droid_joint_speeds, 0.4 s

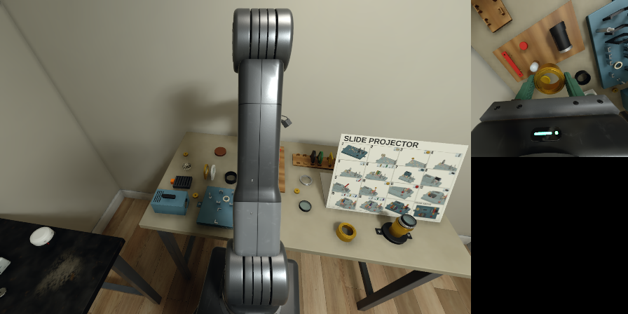R joints -9 44 81 0 54 -60, 597 16 160, 1 0 -100, -93 36 -1, 59. Torso joints 526. Base. Camera -87 14 751, 70 12 -70, 17 -99 0

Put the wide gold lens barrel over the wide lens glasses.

[0.41, -0.21, 0.26, 0.01, -0.07, -0.69, 0.56, 0.000, 0.000, 0.000, 0.000]
